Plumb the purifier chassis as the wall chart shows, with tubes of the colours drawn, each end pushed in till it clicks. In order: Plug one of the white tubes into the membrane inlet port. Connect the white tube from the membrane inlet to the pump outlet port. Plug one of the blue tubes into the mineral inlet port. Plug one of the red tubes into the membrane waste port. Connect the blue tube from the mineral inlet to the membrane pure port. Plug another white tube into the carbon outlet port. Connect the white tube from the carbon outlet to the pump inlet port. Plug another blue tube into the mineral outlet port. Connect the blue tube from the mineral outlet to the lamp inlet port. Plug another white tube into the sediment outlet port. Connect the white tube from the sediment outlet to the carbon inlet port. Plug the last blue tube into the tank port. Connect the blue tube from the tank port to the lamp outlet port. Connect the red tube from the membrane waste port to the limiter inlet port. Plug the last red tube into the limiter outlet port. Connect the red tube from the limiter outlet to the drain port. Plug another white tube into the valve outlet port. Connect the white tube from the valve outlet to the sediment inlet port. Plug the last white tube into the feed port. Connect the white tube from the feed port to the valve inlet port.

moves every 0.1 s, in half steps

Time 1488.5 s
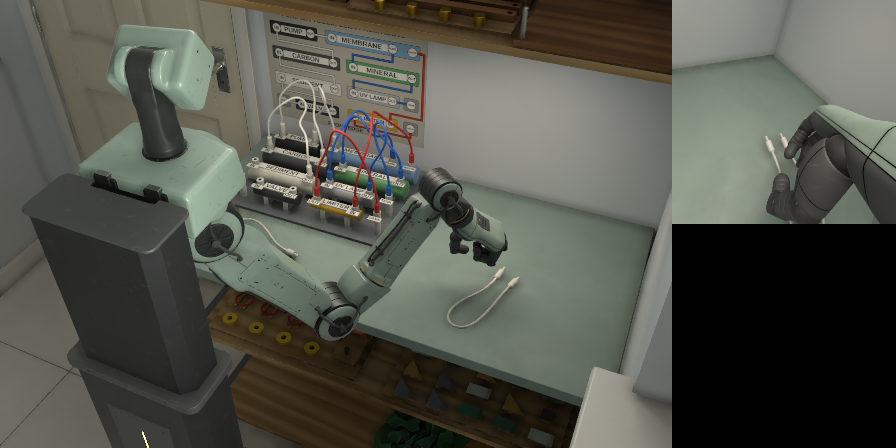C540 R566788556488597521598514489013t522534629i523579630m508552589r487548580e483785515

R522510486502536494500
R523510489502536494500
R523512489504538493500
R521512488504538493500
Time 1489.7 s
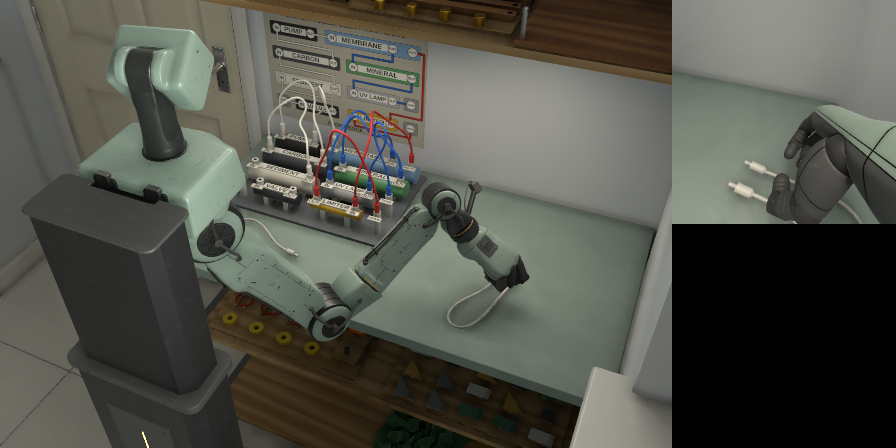C540 R581799549521594528570505429013t522534629i523579630m508552589r487548580e478787517

R503518497
hold
hold
hold
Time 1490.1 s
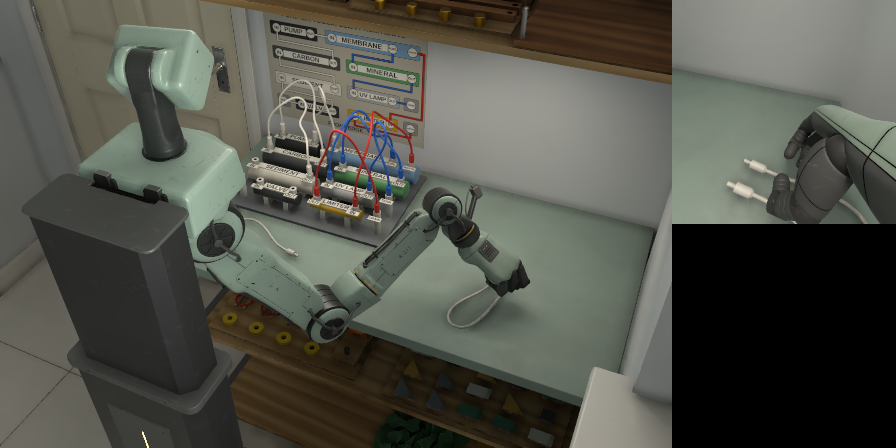C540 R581801549521594528570505429013t522534629i523579630m508552589r487548580e478787516

R508510503t500501500i500499500
R517522506t500504500i501495500
R519532506
R517536506t501505498i501495498m500500499r500500499
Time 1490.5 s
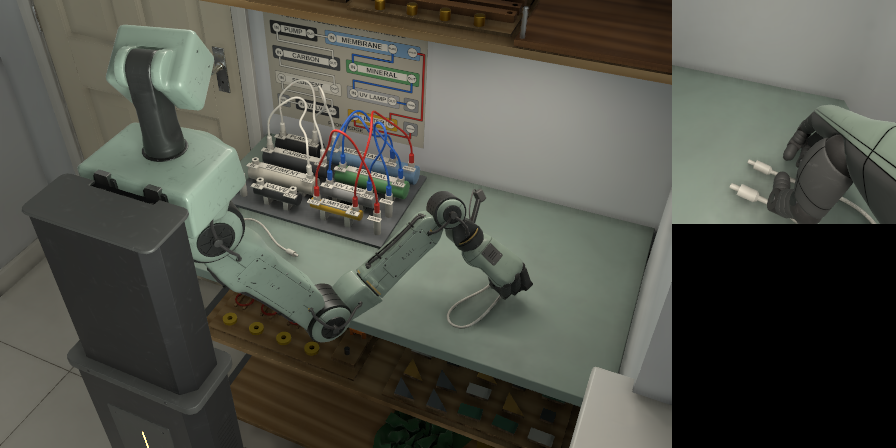C540 R584805550520594527571505429008t522537629i524575630m508552589r487548580e479787516

R511534504t500498500i500499500m500500501r500500499
R504528501t500500501r500500501
R500516500t500503499i500495499m500500499r500500499
Rt500499500i500501500m499500500r500500501
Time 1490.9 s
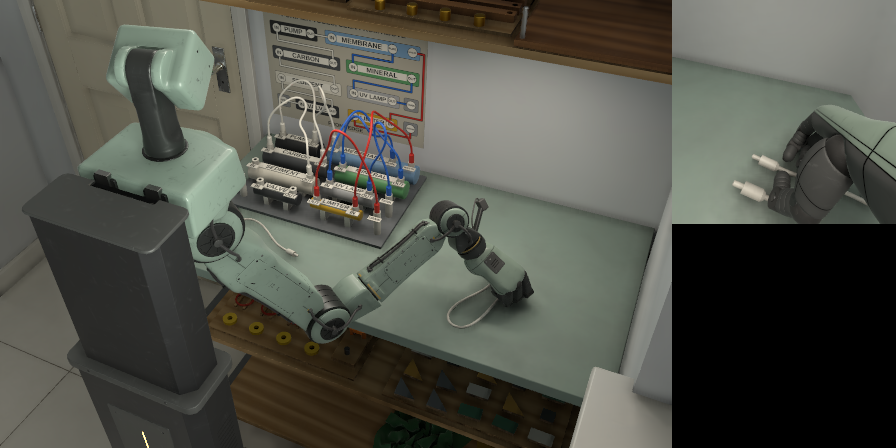C540 R586811551521594527570505429006t523538628i524573630m508552589r487548580e478787516

Rt499500500
Rt500499501m500500501r500500501
R500500500i500499501
R500508500t500504500i500496500
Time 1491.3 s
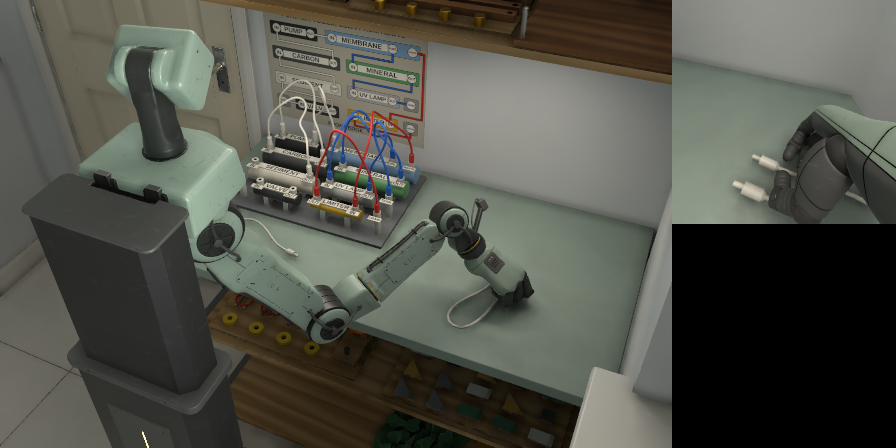C540 R586811551521594527570505429007t522538629i524575630m508552589r487548580e478787516

R500518500t500505500i500495500
R500516500i501495500
R500510500t500503500i501496501
Ri500496501
